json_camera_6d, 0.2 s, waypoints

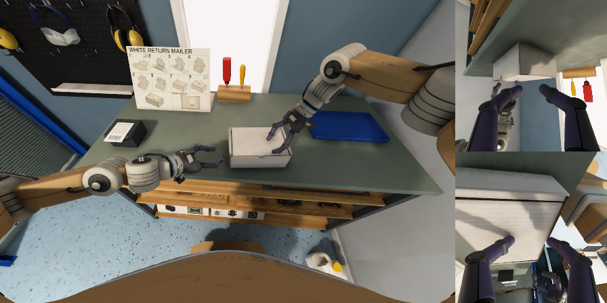R 167 -28 570, -47 65 60, 8 70 -71, 54, tips 0 -36 145, 0 35 146. L -40 5 525, 66 -20 72, -67 -58 46, 27, tips 0 22 146, 0 -22 146. Base. Head 0 52. Camera 534, 0 -62 -79
{"right": {"position": [0.167, -0.028, 0.570], "rotation": [0.878, 0.286, 0.383, 0.079, 0.703, -0.706], "gripper": 0.054, "thumb": [0.000, -0.036, 0.145], "index": [0.000, 0.035, 0.146]}, "left": {"position": [-0.040, 0.005, 0.525], "rotation": [-0.327, 0.788, 0.521, -0.675, -0.581, 0.455], "gripper": 0.027, "thumb": [0.000, 0.022, 0.146], "index": [0.000, -0.022, 0.146]}, "base": [0.000, 0.000, 0.000], "head": [0.000, 0.901]}

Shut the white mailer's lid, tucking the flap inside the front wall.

{"right": {"position": [0.167, -0.026, 0.574], "rotation": [0.882, 0.279, 0.379, 0.095, 0.682, -0.725], "gripper": 0.064, "thumb": [0.000, -0.040, 0.146], "index": [0.000, 0.040, 0.147]}, "left": {"position": [-0.041, 0.006, 0.524], "rotation": [-0.327, 0.788, 0.521, -0.675, -0.581, 0.455], "gripper": 0.027, "thumb": [0.000, 0.022, 0.146], "index": [0.000, -0.022, 0.146]}, "base": [0.000, 0.000, 0.000], "head": [0.000, 0.901]}
